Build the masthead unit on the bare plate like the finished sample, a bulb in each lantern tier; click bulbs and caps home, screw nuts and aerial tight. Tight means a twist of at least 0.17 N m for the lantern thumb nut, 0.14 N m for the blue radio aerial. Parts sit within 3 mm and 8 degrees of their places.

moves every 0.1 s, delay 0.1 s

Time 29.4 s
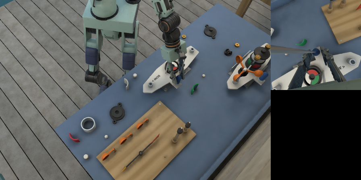C562 R551724386527590467422500437036e492595453

R500501499500467500500e466506465
R499500499500466500500
R500500500500463500500
R500501498500455500500e467522456
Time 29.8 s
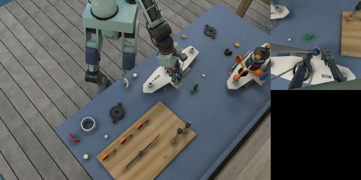C562 R551724385540590485467499405036e474599435

R500501498501448499500
R500500498501444499500
R499500497500444499500
R501500498499443500500e513542466
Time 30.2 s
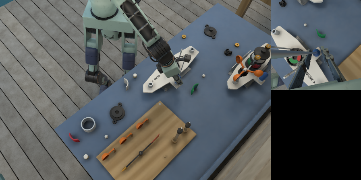C562 R551724385541590514534500406036e466609420

R501501499499446500500
R501501500500451500500
R501501499500459500477
R501500500500469500500
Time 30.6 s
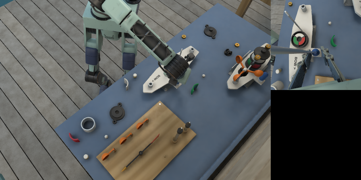C562 R551724384520590539591498459036e474627407

R501500501500484501500
R500500501499506500500
R499501501500527500500
R499501502500543500500
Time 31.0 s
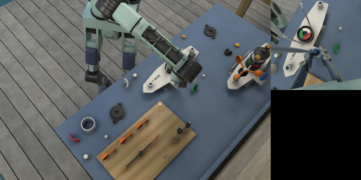C562 R551724384512590542597498476024e476629406

R499501503500552500500
R500501503501555500500
R500502504501556500500
R501502504501556501500
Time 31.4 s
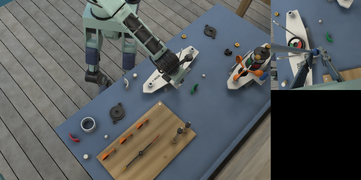C562 R550724384536590525561498420023e466616414

R501502504501554501500
R501502503501547501500
R502502503502541501500
R502502503502537501500
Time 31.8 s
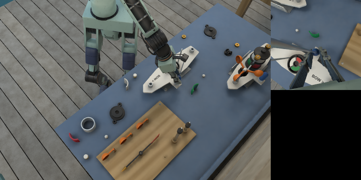C562 R550724385543590488477499403023e474598436

R502502503502534501500
R502502502502531500500e534494531
R502502502502530500500
R502502502503530500500e534501529
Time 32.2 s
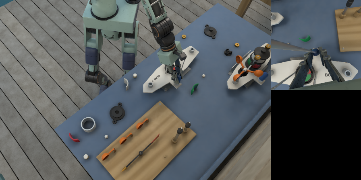C562 R550724385533590471436499423023e486595448

R502502502503530500500e530505526
R502502501502532499500e530508524
R501502501502533499500
R501502501502541499500
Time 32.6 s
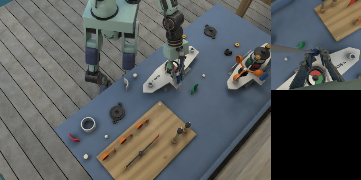C562 R551724385513590459406499467023e505598465

R501502500501549500500
R501502500501554500500
R501501499500555500500
R501501499500555501500
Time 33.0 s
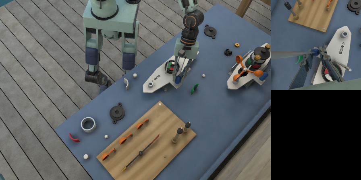C562 R552724385487591461405500531023e520607472

R500500499500555501500
R500500499500550501500
R500500499500543502500
R500500499500533502500
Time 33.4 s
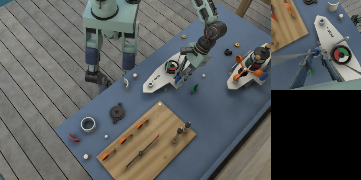C562 R552724385463591483456499590023e533624465

R500500499500522502500
R500500500500511502500
R500499500500503501500
hold
